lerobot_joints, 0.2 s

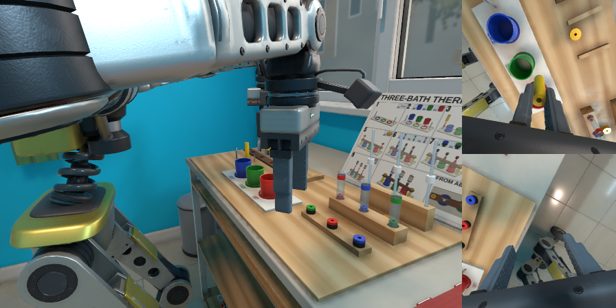R joints 121 88 -113 127 -84 96 -96, 315 -356 173, 0 0 -100, -71 -71 0, 68. L joints 100 18 -93 88 -81 91 -53, 454 35 184, 0 1 -100, 85 -53 -1, 16. Torso joints 367. Base. Camera 144 -662 325, 26 93 -26, 96 -28 -5
{"right_j1.pos": 121.1, "right_j2.pos": 87.9, "right_j3.pos": -112.8, "right_j4.pos": 126.6, "right_j5.pos": -84.3, "right_j6.pos": 96.0, "right_j7.pos": -96.2, "right_grip.pos": 62, "left_j1.pos": 99.6, "left_j2.pos": 18.1, "left_j3.pos": -93.1, "left_j4.pos": 87.9, "left_j5.pos": -81.0, "left_j6.pos": 90.9, "left_j7.pos": -52.5, "left_grip.pos": 15, "t1.pos": 367.4, "forward.pos": 0.0, "left.pos": 0.0, "turn_left.pos": 0.0}

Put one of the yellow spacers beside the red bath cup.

{"right_j1.pos": 121.1, "right_j2.pos": 88.0, "right_j3.pos": -112.8, "right_j4.pos": 126.6, "right_j5.pos": -84.3, "right_j6.pos": 96.0, "right_j7.pos": -96.3, "right_grip.pos": 62, "left_j1.pos": 100.4, "left_j2.pos": 8.8, "left_j3.pos": -91.9, "left_j4.pos": 82.7, "left_j5.pos": -79.7, "left_j6.pos": 91.0, "left_j7.pos": -41.7, "left_grip.pos": 10, "t1.pos": 367.3, "forward.pos": -0.2, "left.pos": 0.1, "turn_left.pos": 0.0}
